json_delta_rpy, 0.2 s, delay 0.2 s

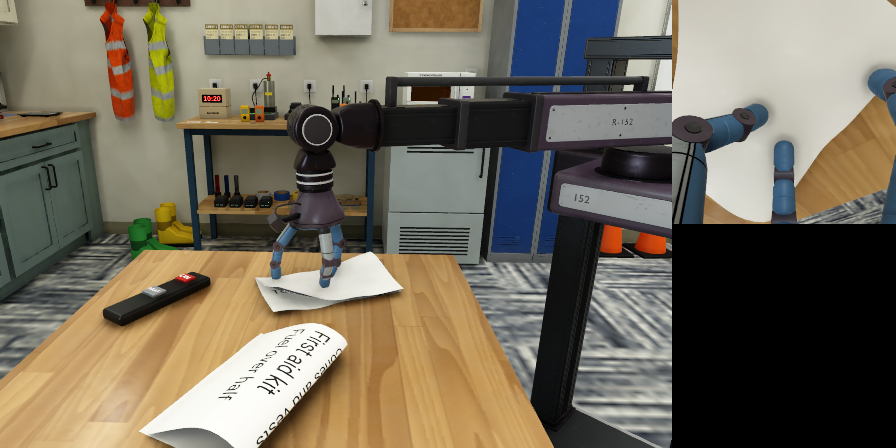R 637 -293 917, -3 4 -100, -41 -91 -3, 66, tips 0 -23 147, 67 38 146, -20 11 147. Camera 1148 289 1260, -65 -69 -31, -73 68 1

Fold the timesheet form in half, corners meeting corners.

{"arm": {"position": {"x": 0.5, "y": 0.0, "z": -0.1}}}
